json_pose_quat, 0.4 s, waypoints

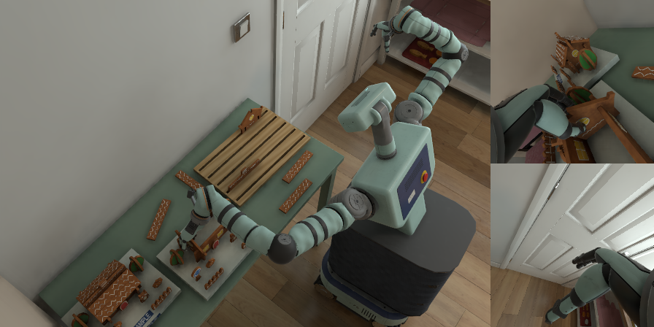R 379 -410 295, 0 0 -100, 87 -50 0, 81, tips 13 -10 103, 18 89 104, 3 90 105. L 531 597 101, 4 0 -100, -2 -100 0, 20, tips 13 -23 105, 17 -56 105, 3 -55 105. Base. Camera -87 1036 1647, 35 -43 -83, -81 -58 -4
{"right": {"position": [0.379, -0.410, 0.295], "rotation": [0.000, -0.866, -0.500, -0.001], "gripper": 0.081, "thumb": [0.013, -0.010, 0.103], "index": [0.018, 0.089, 0.104], "middle": [0.003, 0.090, 0.105]}, "left": {"position": [0.531, 0.597, 0.101], "rotation": [0.002, -1.000, 0.009, -0.022], "gripper": 0.020, "thumb": [0.013, -0.023, 0.105], "index": [0.017, -0.056, 0.105], "middle": [0.003, -0.055, 0.105]}, "base": [0.000, 0.000, 0.000]}

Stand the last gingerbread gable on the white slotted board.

{"left": {"position": [0.534, 0.583, 0.154], "rotation": [0.003, -0.999, 0.028, -0.018]}}
